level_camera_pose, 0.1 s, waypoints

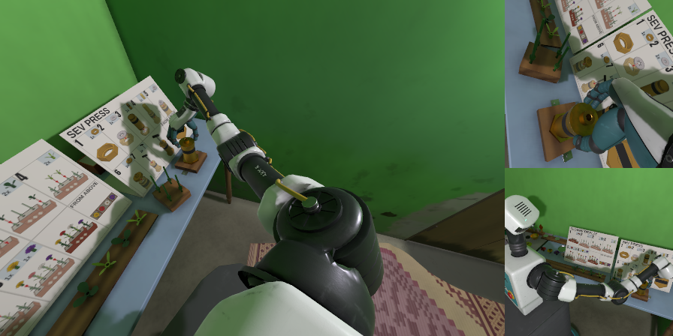R -234 498 562, 0 100 0, -84 0 -54, 56, tips 15 9 124, 24 79 126, 6 79 126, -10 40 66, -21 39 60. Base. Head -56 47. Camera 624, 5 75 66, 100 -7 0
R442624390500600500416500446056t500500500i500500500m500500500r500500500l500500500 B500500500 E500500

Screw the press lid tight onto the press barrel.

R442625391500600500413500450052t500504500i499499499m500499499l500500499
